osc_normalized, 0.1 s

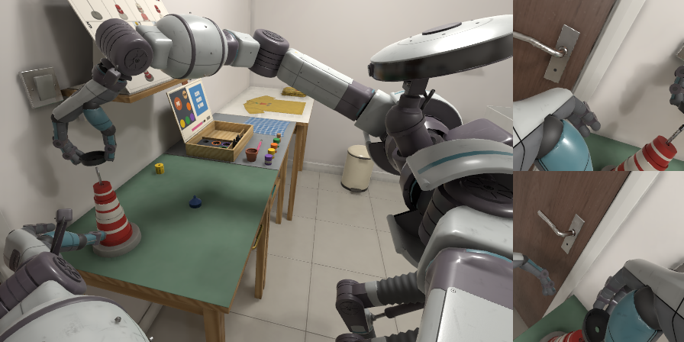R 848 158 1074, -2 -1 -100, 94 34 -3, 49, tips 22 22 153, 30 91 154, 5 93 154. L 830 282 945, 16 -85 -50, -98 -18 -2, 92, tips 21 -2 153, 30 -114 155, 6 -114 154. Base. Camera 358 620 1359, 19 -85 -49, -97 -23 3

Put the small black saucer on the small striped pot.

[0.001, 0.004, -0.009, 0.000, 0.000, 0.000, 0.42, 0.000, 0.000, 0.000, 0.000, 0.000, 0.000, 0.000, 0.000, 0.000, 0.000, 0.000, 0.000, 0.000, 0.000, 0.000, -0.53, 0.000, 0.000, 0.000, 0.000, 0.000, 0.000, 0.000, 0.000, 0.000, 0.000, 0.000, 0.000]
